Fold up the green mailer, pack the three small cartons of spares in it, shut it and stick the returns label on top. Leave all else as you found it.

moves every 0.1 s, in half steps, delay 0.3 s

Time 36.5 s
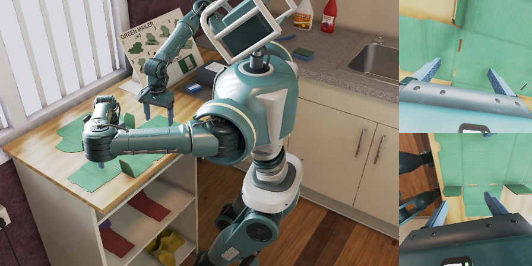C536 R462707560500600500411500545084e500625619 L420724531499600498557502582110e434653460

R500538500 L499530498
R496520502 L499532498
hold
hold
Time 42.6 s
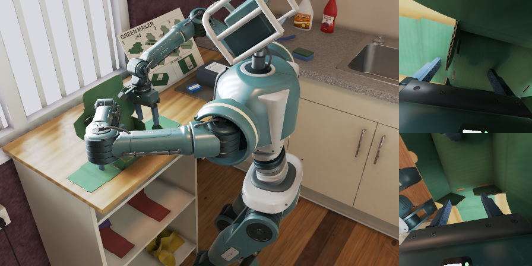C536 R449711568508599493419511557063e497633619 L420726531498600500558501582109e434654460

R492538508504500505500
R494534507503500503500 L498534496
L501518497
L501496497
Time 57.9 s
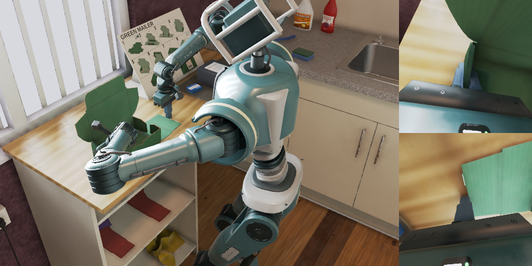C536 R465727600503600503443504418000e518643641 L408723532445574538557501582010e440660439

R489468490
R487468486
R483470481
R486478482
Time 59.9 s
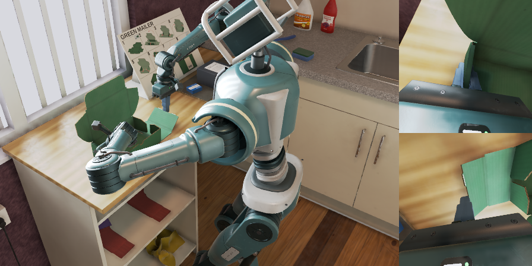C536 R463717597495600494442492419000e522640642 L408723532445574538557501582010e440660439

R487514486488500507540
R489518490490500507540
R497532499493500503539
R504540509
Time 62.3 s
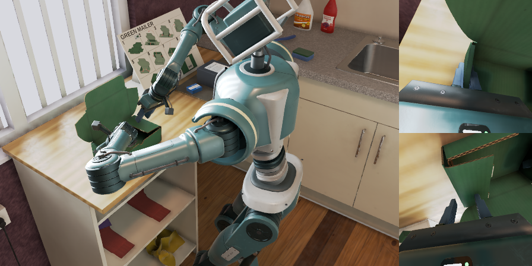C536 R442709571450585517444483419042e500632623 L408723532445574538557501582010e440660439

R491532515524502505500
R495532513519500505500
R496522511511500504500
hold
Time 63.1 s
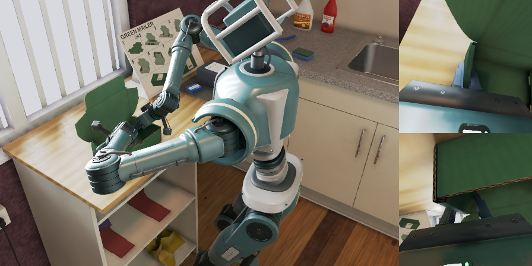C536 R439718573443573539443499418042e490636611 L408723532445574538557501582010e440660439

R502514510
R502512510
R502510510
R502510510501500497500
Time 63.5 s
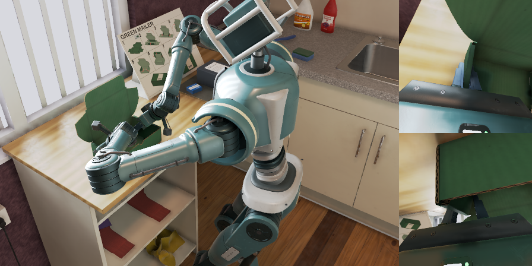C536 R439719573444573539442500418034e490637611 L408723532445574538557501582010e440660439

hold
hold
hold
R500510504501500497497
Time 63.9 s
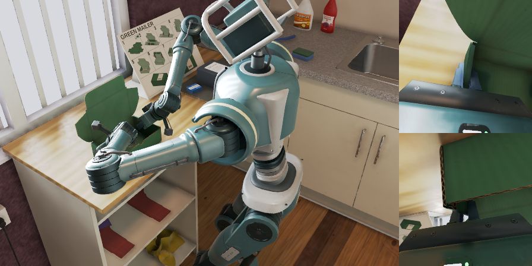C536 R440719574443573539443499418010e491637612 L408723532445574538557500582010e440660439

R500514504
R498518505
R498526505
R498536505
R500548504
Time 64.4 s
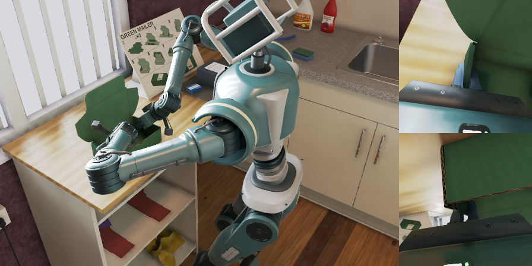C536 R440719574443572539443499418009e491637612 L408723532445574538557500582010e440660439

R500550504
R500542504498500496500
hold
hold
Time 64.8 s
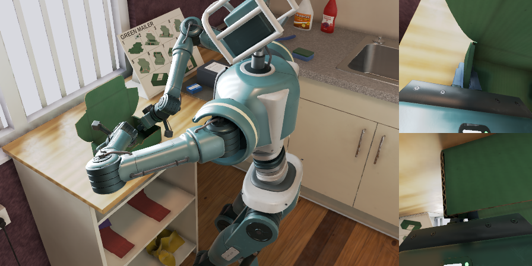C536 R440722574443572540442500418010e490639611 L408723532445574538557500582010e440660439

hold
R497514503502500499517 L494508502503500501517
R500490500501500497500 L495492504501502502500
R509460492495500493500 L506462498497502497500
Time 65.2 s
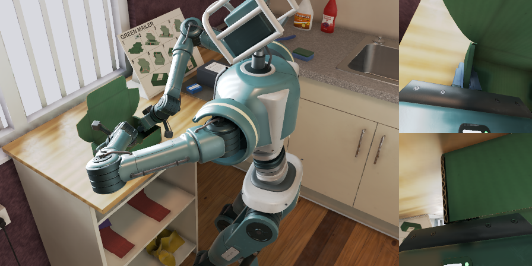C536 R440722574444573539442499418010e490639612 L408723532445574538557500582010e440660439

R525430483489500485500 L521434484490500487500
R547418484478500470500 L531422465479500472500
R563418490468502457540 L530420448472500460492
R574434520460520458540 L508428429472490455500e511470480
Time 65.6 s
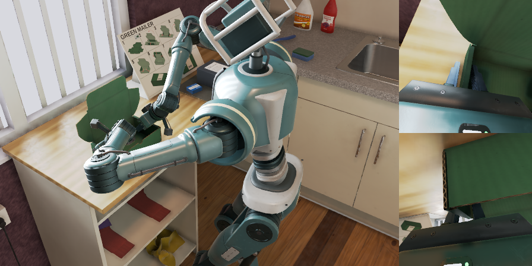C536 R441719574447576537442500418026e492636613 L408720532447576537558500581027e440658439

R580456555460544467540 L480442408477478458500e514484477
R583472580465552474540e603506586 L461456399481472460500
R584480594469552479540e616514581 L451458397483470466500
R581488602478552485540e623522573 L455466411486472473500
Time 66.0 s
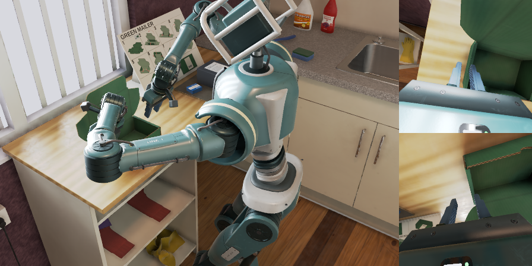C536 R454702574472594521437499422044e504627624 L413702520468592521555500583019e442647435

R575498607489550494534e622528556 L465474430489478479500
R572504610495546498500e623532542 L472482447490484482500
R570506611499542498500 L481486462493490490500
R571506613499542498500 L489492479496494495500
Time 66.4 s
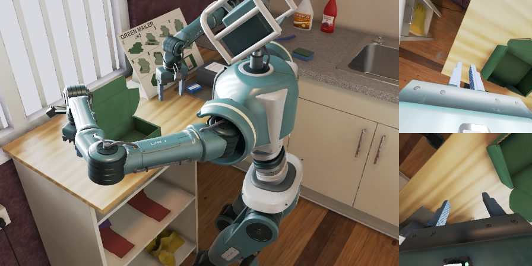C536 R472697593492600506412496453080e529630642 L404693499491599506536498593019e445644430

R571506613497542499500
R569504614497542499500
R571504613499542498500
R571504613499540498500
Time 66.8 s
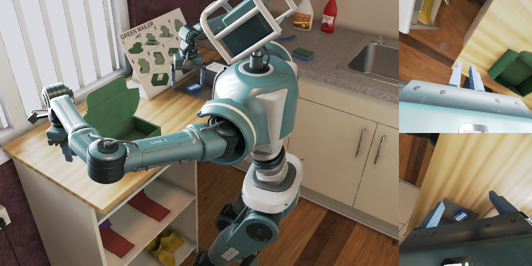C536 R485697615494600505402495481105e556639650 L400690490499600501528500596019e445642430

R570504611499540498500
R571506613499542498500
R571506613499542498500
R571506613499540498500e530524485
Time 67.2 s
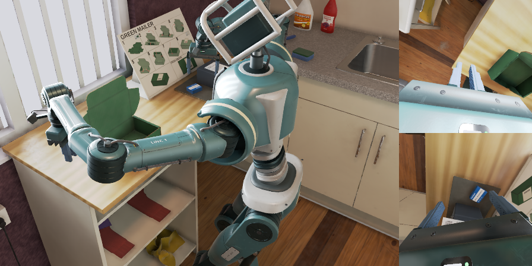C536 R502698642496600504401495516105e578650649 L400690490500600500527500596019e445642431

R571504613499540498500e519524488
R571504613499542498500
R568504612499542498500
R571504613499542498500
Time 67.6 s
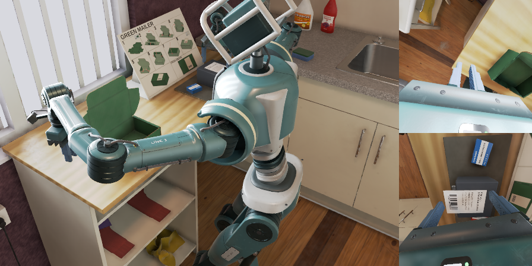C536 R517698667498600502411497545105e589657645 L400690490500600500527500596019e445643431

R568504612499540498500
R567508610499542498500
R566512607499544498500
R549530577501530497500
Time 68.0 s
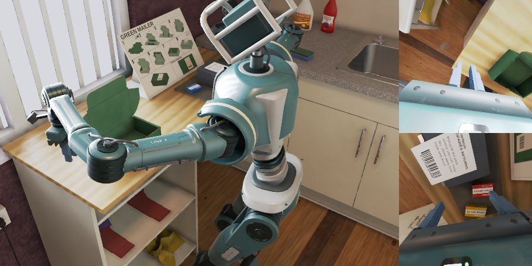C536 R532699692499600501429498571105e589658644 L400690490500600500527500596019e445642431

R525554543
R511558521
R503546507
R501526502
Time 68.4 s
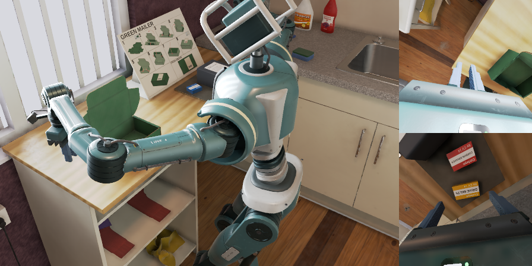C536 R545703713499600499452501588105e581653648 L400690490500600500527500596019e445642431

hold
hold
R500500500500502500500
hold
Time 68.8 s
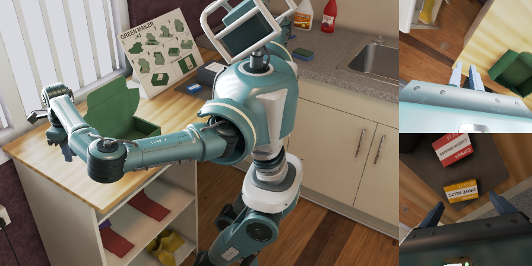C536 R546713715500600500453500588105e579653648 L400690490500600500527500596019e445642431

R500508496500500500500
R499524483500498500500
R500540480
R500550489
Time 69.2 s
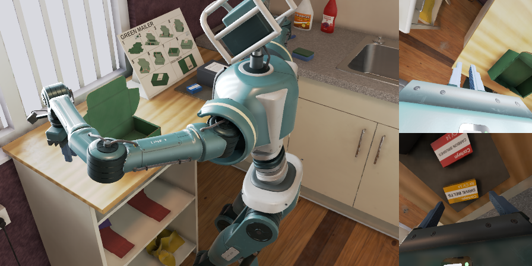C536 R546713715500600500453500588105e579653648 L400690490500600500527500596019e445642431

R501546497
R500524500
hold
hold
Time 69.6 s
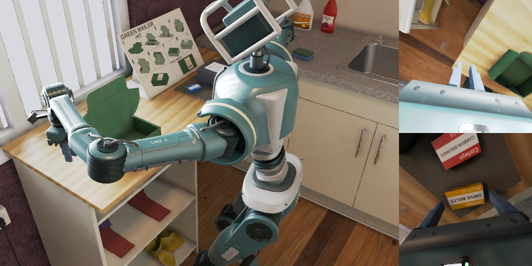C536 R546721712500600500453500588105e582654647 L400690490500600500527500596019e445642431

R500500500500500500497
hold
R500500500500500500497
hold
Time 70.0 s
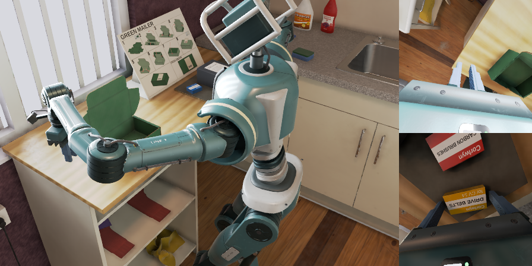C536 R546724712500600500453500588105e581655648 L400690490500600500527500596019e445642431

R500500500500500500497
hold
R500500500500500500497
hold
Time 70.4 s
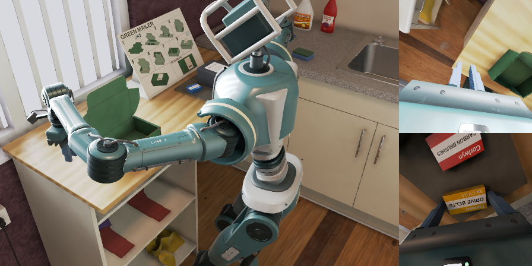C536 R546724712500600500453500588099e581655648 L400690490500600500527500596019e445642431

R500500500500500500497
hold
R500500500500500500497
hold
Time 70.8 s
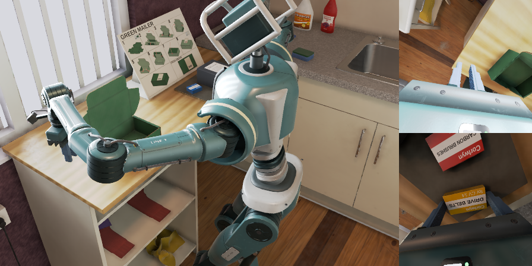C536 R546724712500600500453500588093e581655648 L400690490500600500527500596019e445642431

R500500500500500500497
hold
R500500500500500500497
hold
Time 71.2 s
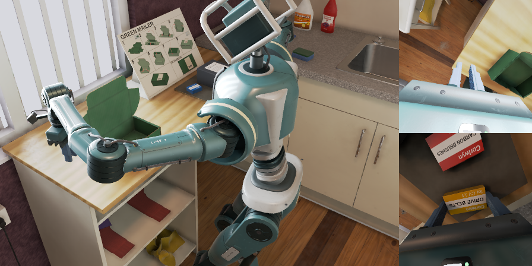C536 R546724712500600500453500588087e581655648 L400690490500600500527500596019e445642431

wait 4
R502500499
R504500498
hold
hold
hold
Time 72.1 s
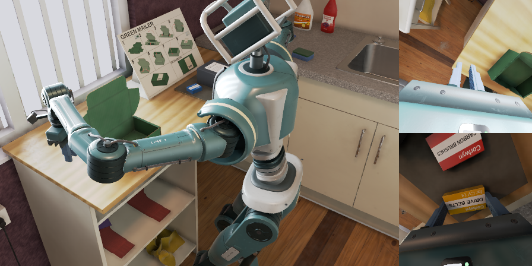C536 R546724712500600500453500588084e582655648 L400690490500600500527500596019e445642431

R500464500
R499424498
R493396488
R484390474
R462420442500494500500
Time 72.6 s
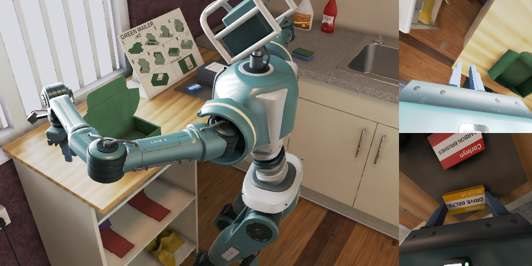C536 R546721712500600500453500588084e583655647 L400690490500600500527500596019e445642431

R441458410500488500500
R432484394499486498500e520518487
R428498390497488499500e512516493
R425502387498488501500
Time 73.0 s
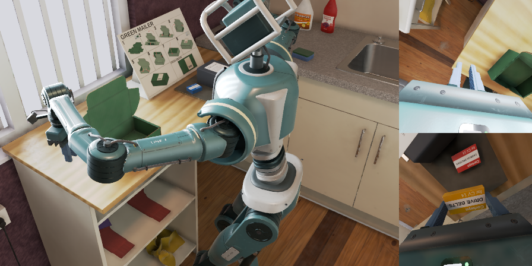C536 R542699705500600500451499587084e587655645 L400690490500600500527500596019e445642431

R426504384498488501500
R426504384498488501500
R425504388497488499500
R425504388497486499500
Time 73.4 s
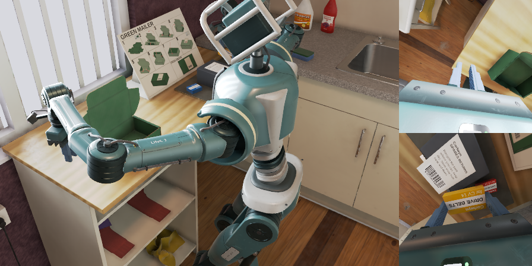C536 R527697682500600501443499582084e590658644 L400690490500600500527500596019e445642431

R426504384498486501500
R425504382498488501500
R426504386498488501500e423460518
R426504386496488502500e408452514
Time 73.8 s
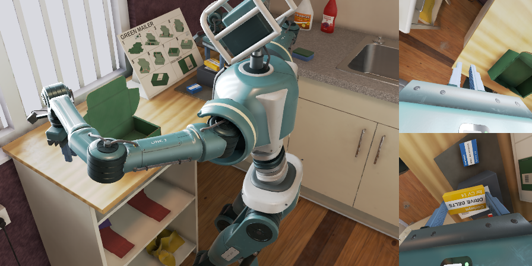C536 R511697657501600501435500576084e584654646 L400690490500600500527500596019e445642431

R426502386498488501500
R426504386498488501500
R426504384498488501500
R427502388498488501500e378462479
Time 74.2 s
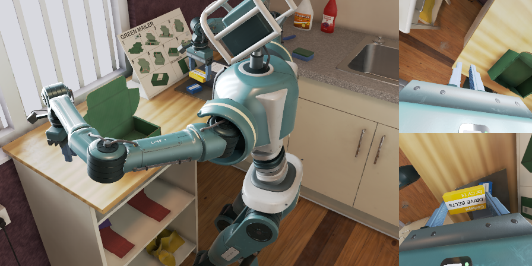C536 R495698632500600501429499570084e568646650 L400690490500600500527500596019e445642431

R427502388498488501500e374464465
R427504388497488499500e375472454
R423504387498490501500e377480442
R420504391e384488433
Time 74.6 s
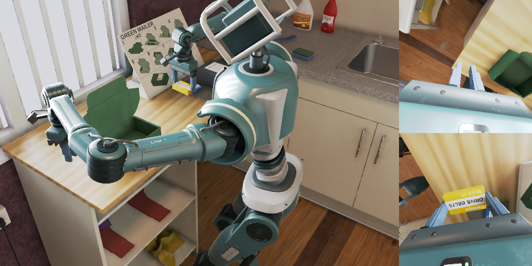C536 R480698607500600501422499563084e541637648 L400690490500600500527500596019e445642431

R418504392498498501500e390494423
R417504394e400500415
R415506395e407506407
R414504393e418508401
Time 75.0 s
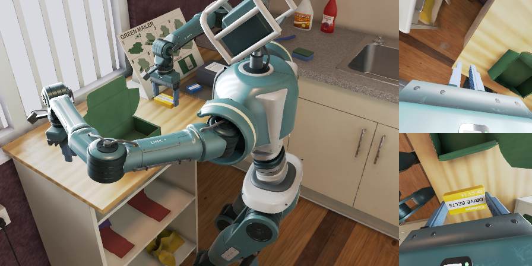C536 R463699583500600501418500558084e515632635 L400690490500600500527500596019e445642431

R415504395
R415506395
R418510401
R431518421
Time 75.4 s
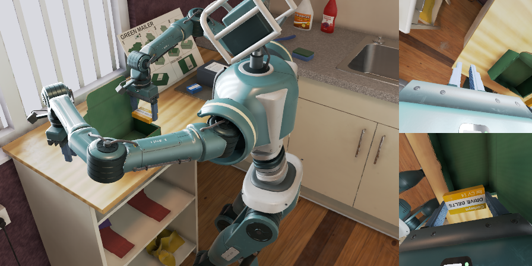C536 R447700562501600501418500557084e494632615 L400690490500600500527500596019e445642431

R447528444
R469536474
R485538496
R493524503
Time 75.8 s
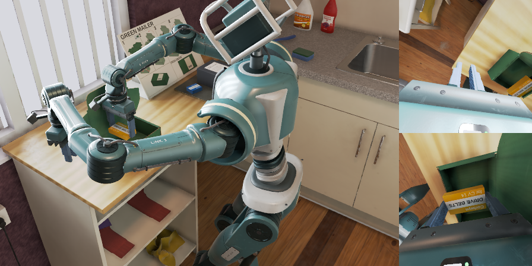C536 R429702538501600501418500557084e482638590 L400690490500600500527500596019e445642431

hold
hold
hold
R496522506
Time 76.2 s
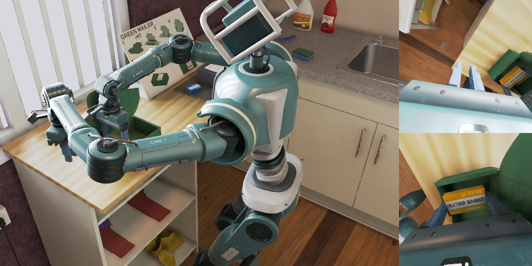C536 R424709535500600500418500557084e480643584 L400690490500600500527500596019e445642431

R492546508
R493560505
R498560501
R502546499
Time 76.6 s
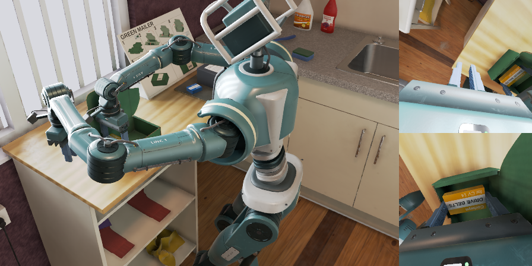C536 R424712535500600500418500557084e480644584 L400690490500600500527500596019e445642431

R500530500
R500518500
R500510500500500500507
R500504500
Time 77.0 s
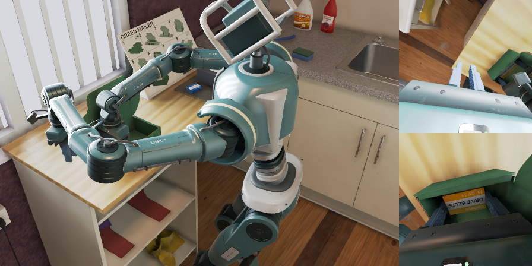C536 R423724536500600500418500557084e479651583 L400690490500600500527500596019e445642431

hold
hold
hold
hold
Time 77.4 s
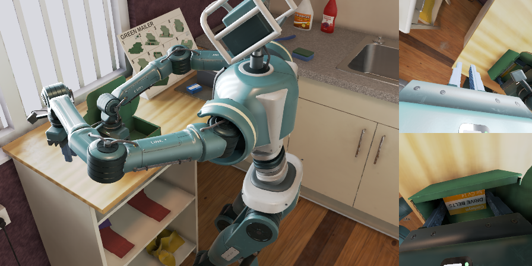C536 R423725536500600500418500557091e479653582 L400690490500600500527500596019e445642431

R500464500
R501424502
R512394508
R527388517
R552416549
R573458582e543452610
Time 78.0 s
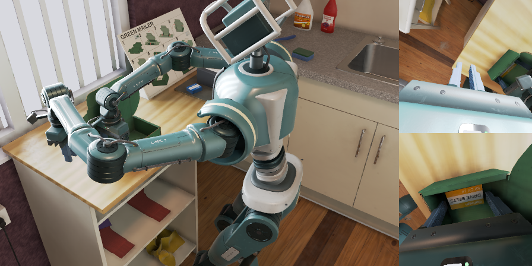C536 R423717536500600500418500557091e480648583 L400690490500600500527500596019e445642431

R582484599e557466621
R585498605e566480617
R586502607e576486611
R585504605e583492601
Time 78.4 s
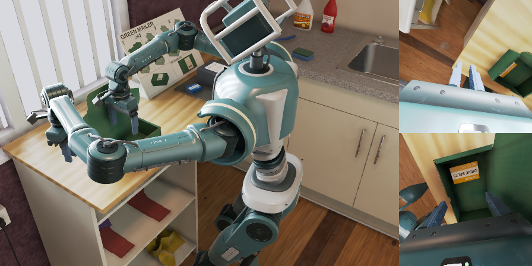C536 R434699546499600500418499557091e486635600 L400690490500600500527500596019e445642431

R582504604e591498594
R581504606e598506586
R576502611499504498500e607508576
R572502615499506498500
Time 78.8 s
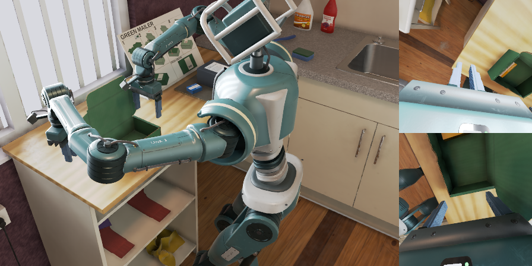C536 R452699569499600500418499557091e502632625 L400690490500600500527500596019e445642431

R566504617501506497500
R563504621501508497500
R562504622502510499500
R561502620502508499500
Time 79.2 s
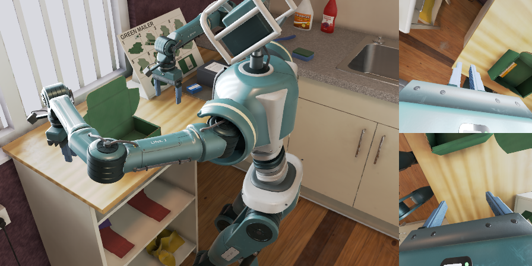C536 R469699594499600499420500559091e526633642 L400690490500600500527500596019e445642431

R560502618501508497500e603528512
R561504620499510498500e595526502
R561504620500508500500
R561502620502508499500
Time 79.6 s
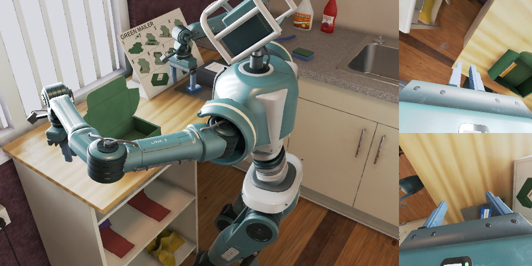C536 R480699617499600500423500564091e551641650 L400690490500600500527500596019e445642431

R561502620501510497500
R561502620501508497500
R562502622502508499500
R559502621502508499500
